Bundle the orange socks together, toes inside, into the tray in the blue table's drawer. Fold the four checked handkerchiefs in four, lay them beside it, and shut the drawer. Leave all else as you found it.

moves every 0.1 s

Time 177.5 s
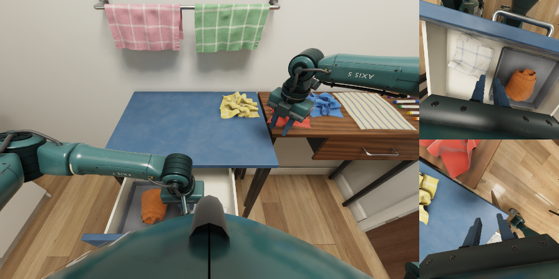C548 R559602351500600500571500430034e608531296 L484638301500600500400500500018e411567299 E500548

L500490500
R500500501501501500500 L500482501e499488505
R500500502501502500500 L500476501499499500500
R500499503501502500500 L502470502499497500500
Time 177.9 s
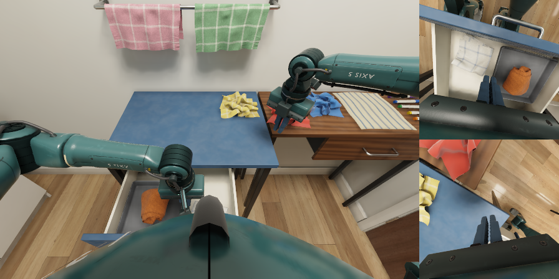C548 R559602352500600501570500428003e608531296 L485629302500600500400500499003e411562301 E500548

R499499504502503500500 L502469502500496500500
R499500504502503500500 L503471503500495500500
R499500505502503500500 L503475505500494500500
R499501506502504500500 L504479508500493500500
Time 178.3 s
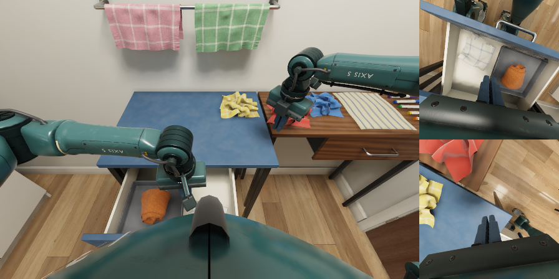C548 R559601354500600504567502425003e608531296 L486618304500600500400500491003e411558303 E500548

R499501507503505501500 L505482511501492499500
R499501508503506501500 L507485516502489499500
R499501509503506501500 L509486521504487498500
R498501510504507501500 L510486525505486498500
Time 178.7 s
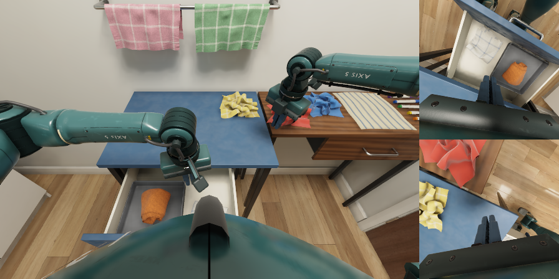C548 R559602357500600508560506420003e607532297 L489611311501600504403502475003e413555304 E500548

R498501511504508501500 L510487529505485497500
R498502512504508501500 L511488532505483496500
R498502513504508502500 L512490534506482495500
R499502513504509502500 L513491535507483494500
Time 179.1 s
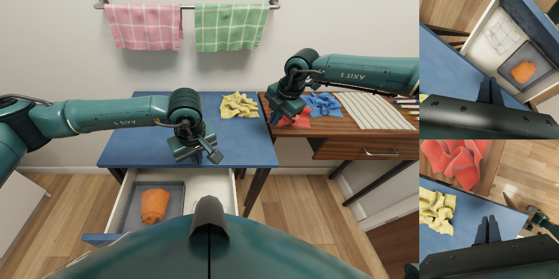C548 R558603362499599514550513414003e606532298 L494607325505599512413510453003e416553306 E500548

R499502513504509502500 L514492535506483494500e511495505
R498503513504508502500 L513494535506483494500
R498503513504508502500 L512496534506484494500
R498503513504508502500 L511499531505485494500
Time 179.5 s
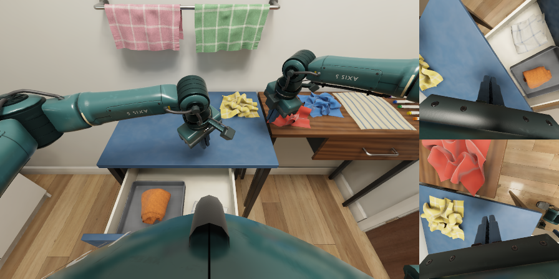C548 R557604368498598520538519410003e604534299 L499605339509597523428522435003e421552308 E500548

R498502513504507502500 L512500530504485493500
R499502513504507502500 L512501529504486493500
R498503513504507502500 L513501530505486493500
R498504512504507502500 L513502529505486493500
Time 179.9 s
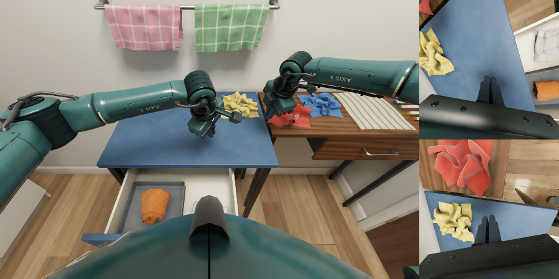C548 R556605373498597525528525407003e602535301 L504605352513594530445533423003e426554309 E500548

R498504513504507502500 L513502530504486492500
R499504513504507503500 L513503530504486492500
R498503514504506503500 L513504530504487492500
R498504514503506503500 L513504530504487492500
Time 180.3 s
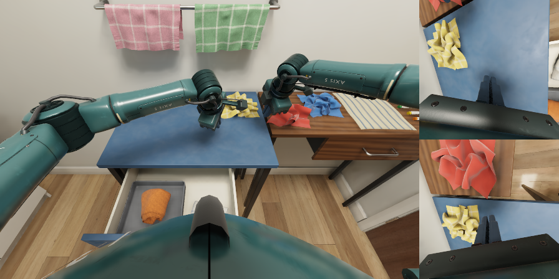C548 R556607379497595531518531407003e600537302 L509607364517591538465542416003e432557310 E500548

R498505514503506502500 L512504530504487492500
R498506514504506502500 L512505529504488492500
R497506515504506502500 L512506529504489492500
R498507516503506502500 L511506528504490492500
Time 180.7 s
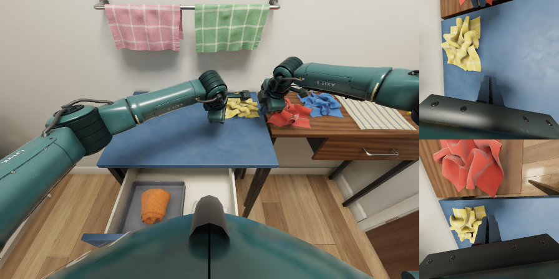C548 R555609385497593536509536407003e597539304 L514609377520587546485549414003e440560310 E500548

R498508516503505502500 L510507528504491492500
R498510517504504502500 L509511528504492492500
R498512517504504502500 L509514526504493493500
R499513516503504502500 L507514523504494494500
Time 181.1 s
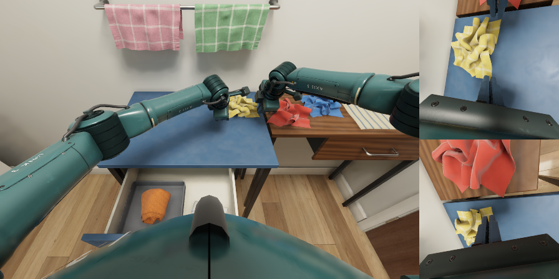C548 R554614392497591540502540409003e592543306 L518614388523582553500554416003e449562309 E500548

R498512514502503501500 L506513519503495495500
R499509511502502501500 L504511514502496496500
R499506507 L503507509
R500503503 L501503505501499499500
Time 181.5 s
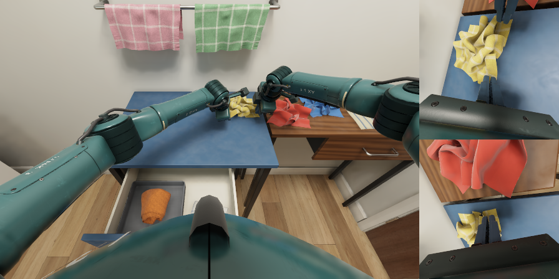C548 R554617396497591542499542409003e588546308 L520618393524579556507556417003e456564308 E500548

hold
hold
hold
R501501501 L500502501
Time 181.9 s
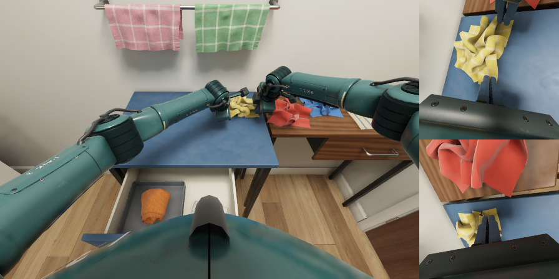C548 R554617396497591542499542409003e587547308 L520617393524579556507557418003e456564308 E500548

R501504503 L500504503
R500507504 L501506504
R500509504 L501507505
R500508503 L501507505
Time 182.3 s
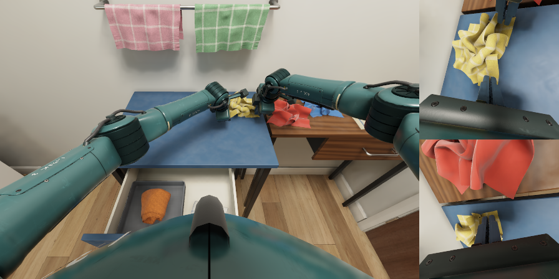C548 R554620397497591542499542409003e585548308 L520620395524579556507556418003e459564307 E500548

R500505502 L500505504
R500502501
L500501500
hold
hold
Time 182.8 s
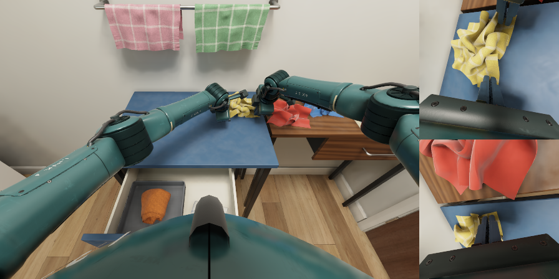C548 R554621398497591542499542409003e584549309 L520621396524579556507557418003e461564307 E500548

hold
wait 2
R500501501 L500500501
R500502501 L500501501
R500503501 L501502501
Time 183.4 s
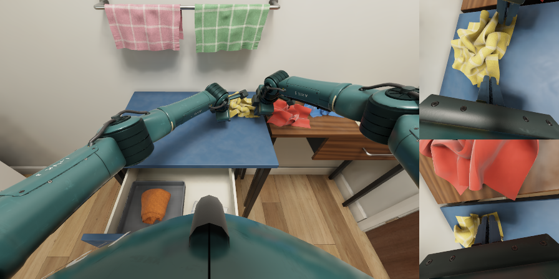C548 R554622398497591542499542409003e584550309 L520621396524579556507557418003e462564307 E500548

R500502501 L501502501
R500502501
R500503501 L500502501
hold
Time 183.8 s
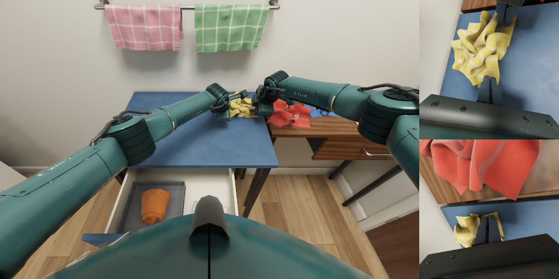C548 R554622399497590542499542409003e583550309 L520621397524579557507557418003e463564307 E500548

hold
L500503501
hold
hold
hold
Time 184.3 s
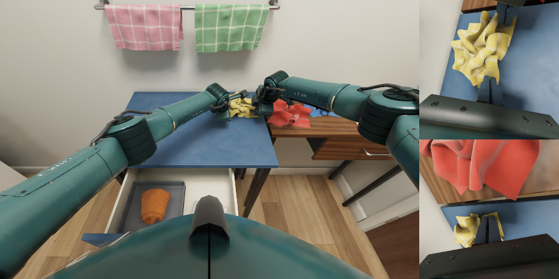C548 R554622399497590542499542409003e583550309 L521621397524579557507557418003e463563307 E500548

R500503499 L499503499
R500503497 L499503497
R499503494 L498504495
R499504490 L497504492
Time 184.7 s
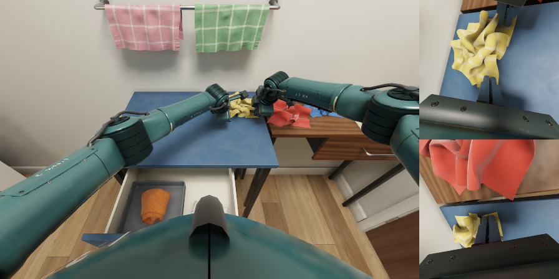C548 R554622397497590543499543410003e584550309 L520621396524579557507557418003e461564307 E500548

R500505487 L496506489
R500507484 L495507487
R499508483 L495509486
R499509482 L495511485
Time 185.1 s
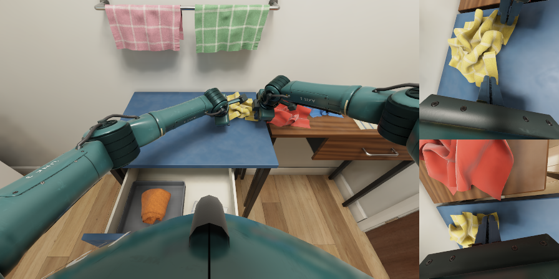C548 R553622392497590544499544410002e590548307 L519622391525578558507558419002e454567308 E500548

R500510481 L495513484
R500511481 L494514484
R500512480 L493515483
R500513480 L493517483
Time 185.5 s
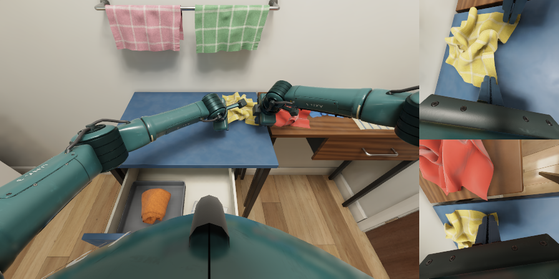C548 R553622385497590544499544410002e596547305 L518622385525577558507559419001e447569307 E500548

R500514480 L493518483
R501514479 L493519482
R501515479 L493520482
R501515479 L493521481
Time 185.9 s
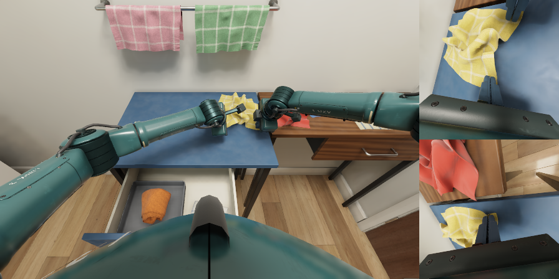C548 R552622378497589545499545411001e600546303 L517622379526576559508559420000e441571307 E500548

R500516478 L492522481496499502500
R501516478 L492523480
R501517478 L492524480
R501517478 L492525480
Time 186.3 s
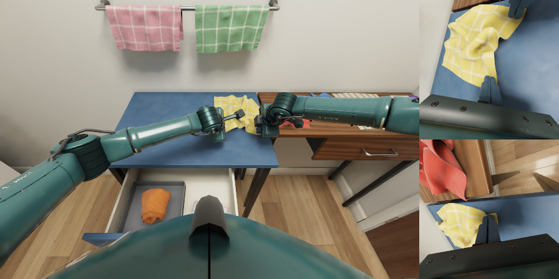C548 R552622371497589546499546411001e604546300 L515622373526576560508560421000e436574305 E500548

R501517477 L491526479
R501518477 L491526479
R501518478 L491527479
R501518480 L492527481
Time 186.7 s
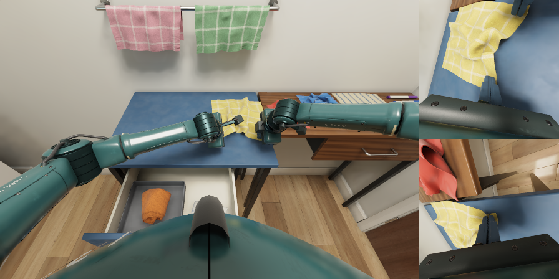C548 R552622364497589546499546411001e608546297 L513622367526575561508561421000e432576303 E500548

R501518483 L493527483
R502517486 L493527486
R502516489 L494527488
hold
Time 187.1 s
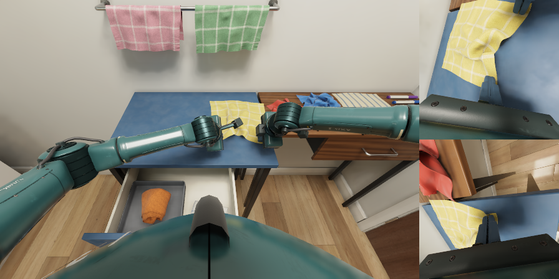C548 R551622361497589546500546411001e610546296 L513622364526575561508561421000e430577302 E500548

hold
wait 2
R502512495496500500529 L495522492493499502530
R502508494 L494517491
R502502494 L493509491
